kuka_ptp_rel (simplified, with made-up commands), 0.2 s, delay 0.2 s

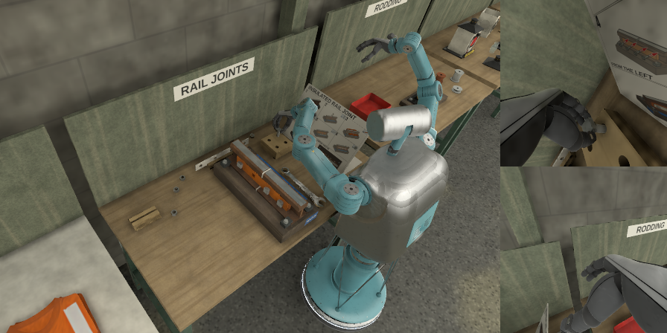R joints 127 62 -60 96 79 -93 87, 549 -333 481, 45 54 -71, 77 -64 0, 83, tips 15 -2 124, 24 96 125, 6 96 125. L joints 99 -8 -87 48 44 -83 51, 673 4 99, 0 34 -94, -100 1 0, 20, tips 15 -30 124, 23 -65 125, 7 -66 125. Torso joints 212. Base. Camera -235 1094 1329, 48 -48 -74, -64 -76 8

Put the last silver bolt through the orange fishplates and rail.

L: PTP_REL {A1 1.81, A2 -0.10, A3 1.34, A4 -0.12, A5 0.70, A6 -1.51, A7 -1.31}
L: GRIP(5.8)
